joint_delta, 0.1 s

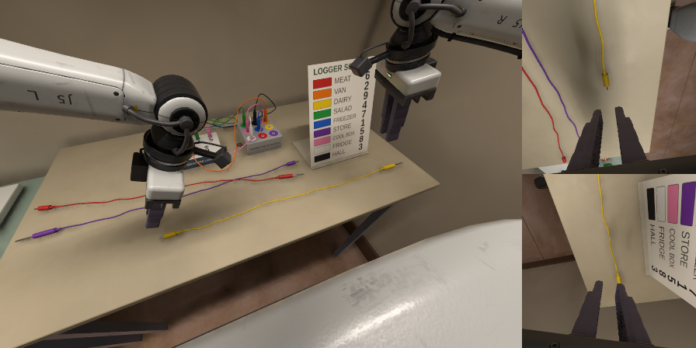R joints 131 69 -119 106 -87 111 -39, 384 -454 1030, -10 -33 -94, 94 -33 1, 21. L joints 119 8 -118 102 -68 93 -8, 387 130 956, 0 50 -87, -100 -1 0, 21. Torso joints 337. Base. Camera 143 -26 1303, 61 -22 -76, -34 -94 0

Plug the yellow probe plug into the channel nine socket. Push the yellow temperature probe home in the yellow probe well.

R512550452524347508330500 L464489477501470467517500 B500500500
